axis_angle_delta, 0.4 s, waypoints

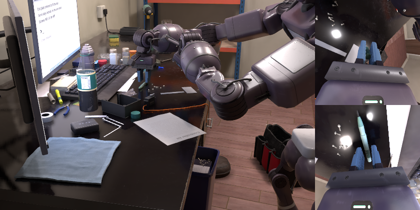R 852 -191 779, 0 0 -100, 96 -28 0, 22. L 690 -136 864, 13 -75 -65, -69 -54 49, 12. Camera 742 1308 1247, 3 -93 -37, -100 -3 0

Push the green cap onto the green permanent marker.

right position: 0.0 0.0 -1.1
left position: 0.0 0.0 0.0; gripper: 0.0
